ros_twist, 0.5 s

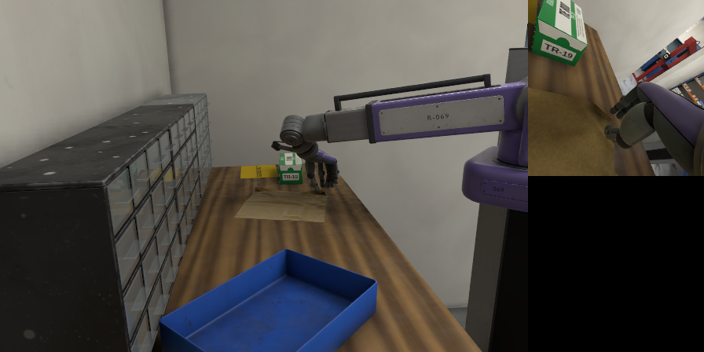R 101 -533 41, -9 7 -99, -100 0 9, 23, tips 15 29 122, 21 67 123, 4 66 123, -12 67 119, -28 68 108. Camera 1093 163 423, -70 -66 -28, -68 73 -3

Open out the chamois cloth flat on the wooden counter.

twist: {linear: {x: 0.013, y: 0.007, z: -0.003}, angular: {x: -0.04, y: 0.01, z: 0.07}}
gripper: {position: 0.023}
thumb: {thumb_x: 0.000, thumb_y: 0.000, thumb_z: 0.000}
index: {index_x: 0.000, index_y: 0.000, index_z: 0.000}
middle: {middle_x: 0.000, middle_y: 0.000, middle_z: 0.000}
ring: {ring_x: 0.000, ring_y: 0.000, ring_z: 0.000}
little: {little_x: 0.000, little_y: 0.000, little_z: 0.000}
